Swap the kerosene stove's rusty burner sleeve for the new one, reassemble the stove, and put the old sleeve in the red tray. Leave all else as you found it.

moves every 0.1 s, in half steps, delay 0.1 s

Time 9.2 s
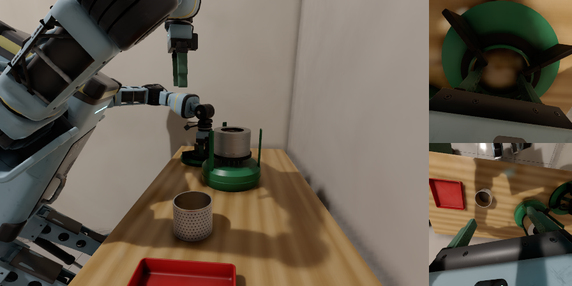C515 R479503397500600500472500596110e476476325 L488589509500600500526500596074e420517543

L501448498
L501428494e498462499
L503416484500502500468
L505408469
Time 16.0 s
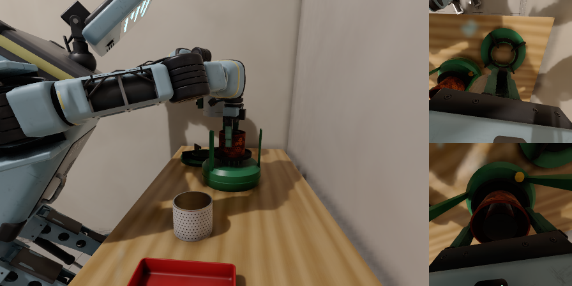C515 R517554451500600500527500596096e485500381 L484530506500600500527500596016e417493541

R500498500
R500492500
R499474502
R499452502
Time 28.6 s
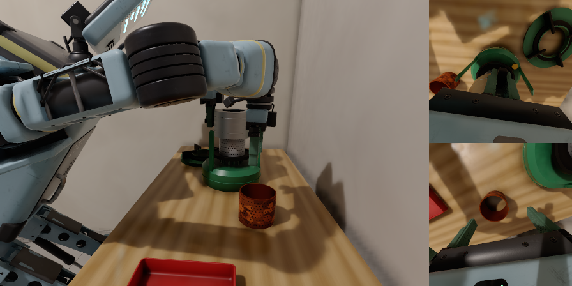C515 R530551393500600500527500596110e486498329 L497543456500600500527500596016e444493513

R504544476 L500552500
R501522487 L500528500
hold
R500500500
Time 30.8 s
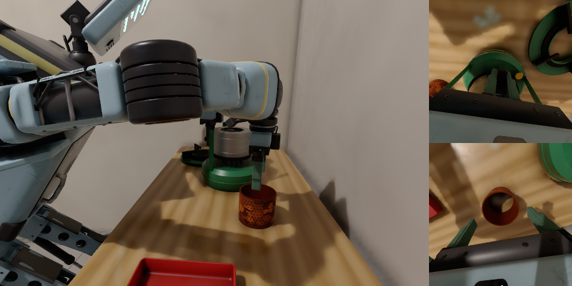C515 R531562387500600500527500596110e486502325 L497558456500600500527500596016e445500514

R500552500 L500498500
R500558500 L500494500
R499554502502500501500 L500476500
R499542502 L500456500
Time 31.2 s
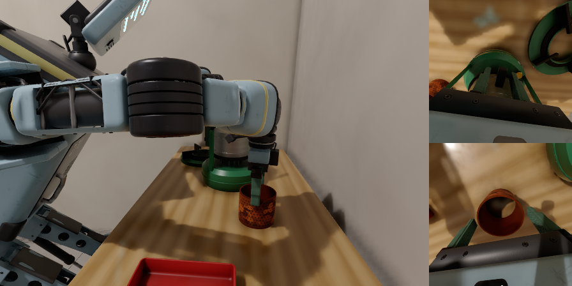C515 R531573387500600499527501596110e487507325 L497557456500600500527500596042e445500514

R500532500 L500434500
R498528499500500500476 L499422502
L498428514
R500502500 L494444532502500501532
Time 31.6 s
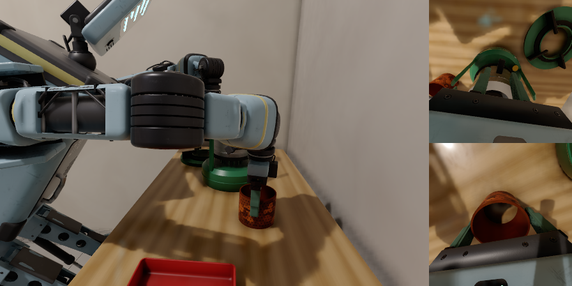C515 R531580387499600500527500596096e487511325 L496541457500600500527500596042e443493513

L488468561
R500494500 L485486583e460492555
R497478492 L484498596
R489460480 L483504597
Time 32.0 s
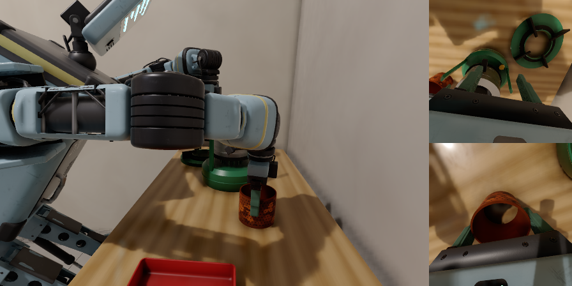C515 R531579387499600500527500596096e487511325 L494536471500600501527500596074e438491520

R474456456e475472447 L483518597
R458460433 L484534589
R453464420 L486558575
R452468415 L489578559
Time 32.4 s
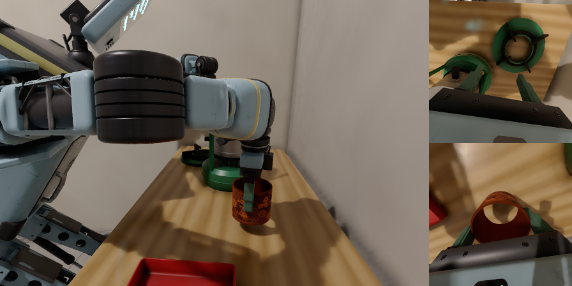C515 R524570376500600500527500596096e482506315 L491542491500600500527500596074e428494533

R451468413 L492588551
R450468416 L493588545
R449468414 L491588544e479536523
R449468414 L491582540e481528518
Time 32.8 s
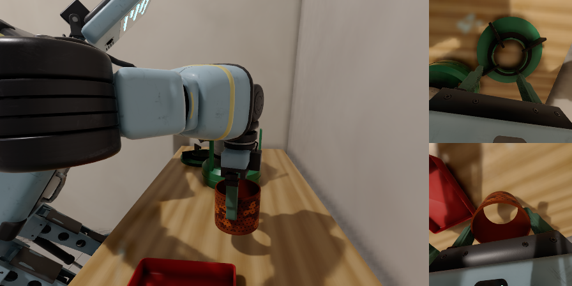C515 R513564357500600500527500596096e470506297 L489561502500600500527500596074e422504540

R449466414 L494566532
R451466414 L497544523500500500500
R451468414 L497522512
R451468414 L498506504
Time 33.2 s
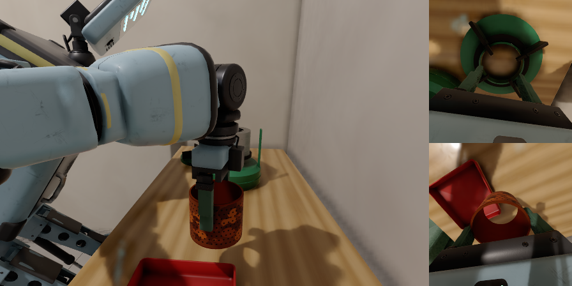C515 R502556338500600501527499596096e453510283 L488573508499600500527500596074e419510543

R453468418
R454470422
R464476438
R476484456
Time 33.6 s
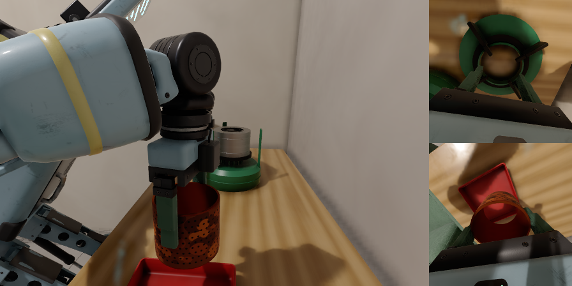C515 R492550321500600501527499596096e436516274 L488574509499600500527500596074e419510544

R488492477
R497496492498500499500
hold
hold
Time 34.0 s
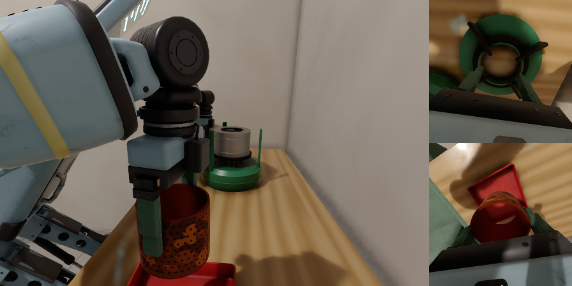C515 R490548317500600500526500596096e431518272 L488573509499600500527500596074e419510544

L500522500
L502542501
L500552500
L500548500
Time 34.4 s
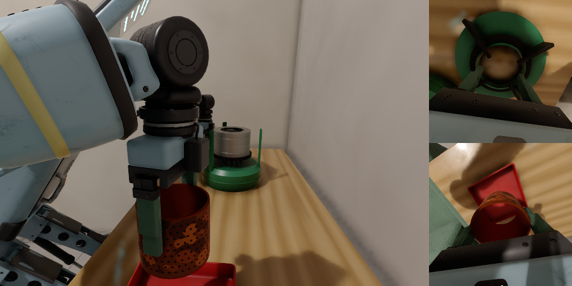C515 R490548317500600500527500596096e431518272 L488581509499600500527500596074e420514543

L500542500
L500534500500500500523
hold
hold
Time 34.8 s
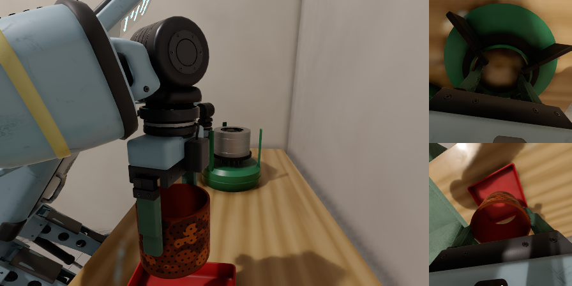C515 R490548317500600500527500596096e431518273 L488588509499600500527500596080e420517543

hold
L500492500
L500472500
L500446500
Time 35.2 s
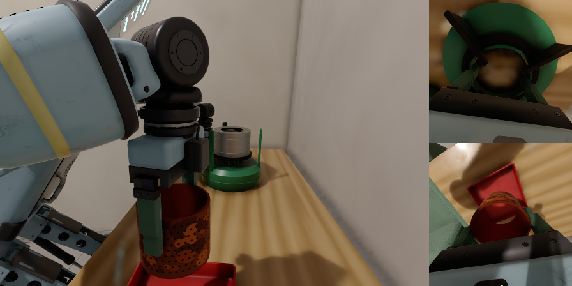C515 R490548317500600500527500596096e431518273 L488588509499600501527500596091e420517543

R498500499 L502416496
L502398495e493452501
L505390494e500448496
L505388494e501452492
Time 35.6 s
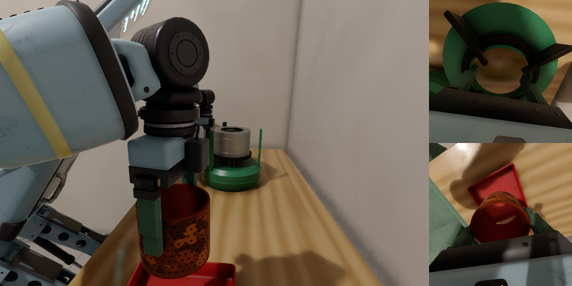C515 R490549317500600500527500596096e431518273 L488567508499600500527500596091e419508543

L503388493498502499500e500450491
L503388493
L508390488
L510398478
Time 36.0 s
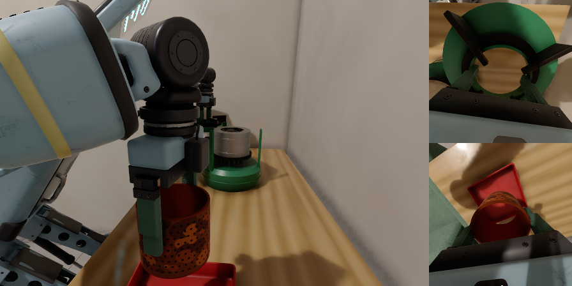C515 R490548317500600500527500596096e431518273 L489546507499600500527500596091e419500542

L521422457
L533446436
L542472416
L546490407e558482434
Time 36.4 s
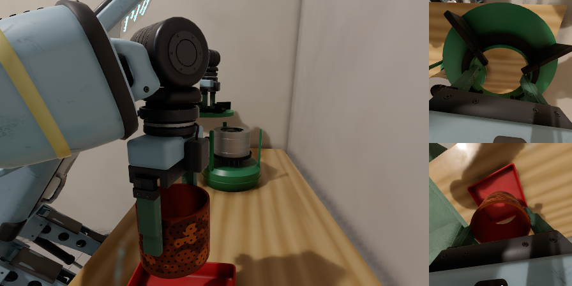C515 R490548317500600500527500596096e431518273 L494531496499600500527500596091e426492534

L548498403e557484427
L548496403
L547496405
L547494405
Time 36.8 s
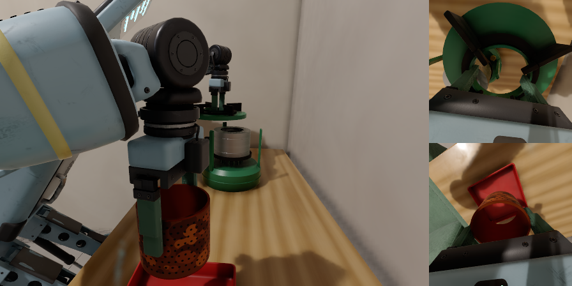C515 R490549317500600500527500596096e431518273 L506531472499600500527500596091e442490513

L546496407
L544496410501498498500
L534496428
L524496451
